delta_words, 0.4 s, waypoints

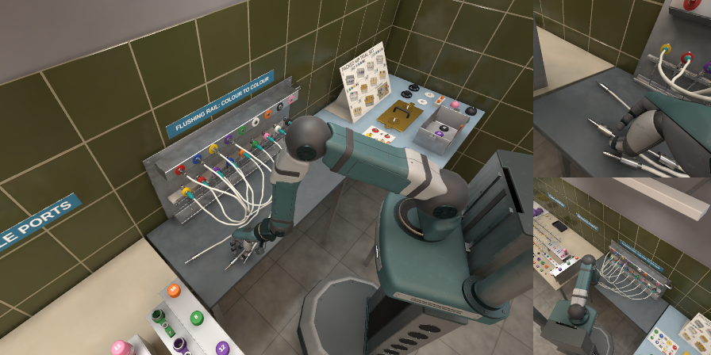R -91 955 474, -21 93 -30, -80 1 59, 7, tips 15 31 124, 15 63 126, 6 43 75. Base. Camera 983, 1 75 66, 100 -1 0

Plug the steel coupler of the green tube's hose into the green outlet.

R down 18 near 2 tipaway 0 close 1t500500500i500500500m500500500 B500500500
